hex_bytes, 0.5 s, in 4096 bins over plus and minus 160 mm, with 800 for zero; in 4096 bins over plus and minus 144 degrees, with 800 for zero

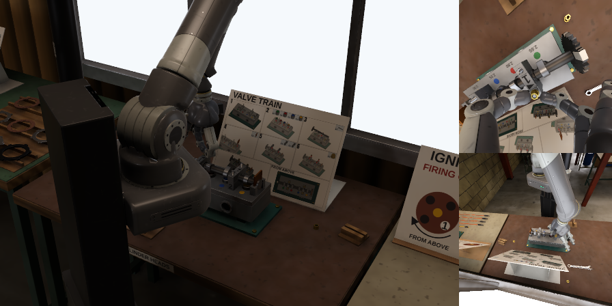R -74 920 1571, 4 99 -10, -40 10 91, 15, tips 0 -20 158, 30 123 159, 0 18 160, -30 124 157. Base. Camera 1078, 0 51 86, 100 0 0

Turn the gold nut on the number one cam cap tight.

8048137F680180683DF9280081780380080080080078F801800800800800800800
